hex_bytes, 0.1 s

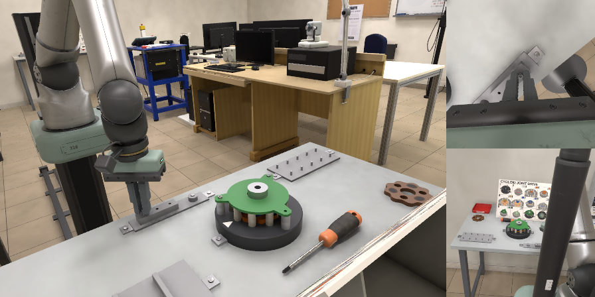R -188 351 518, 0 100 0, -100 0 9, 8. Base. Camera 389, -2 40 92, 100 6 0

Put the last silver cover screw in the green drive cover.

80C7CC7068017FF7D1FFF800800800
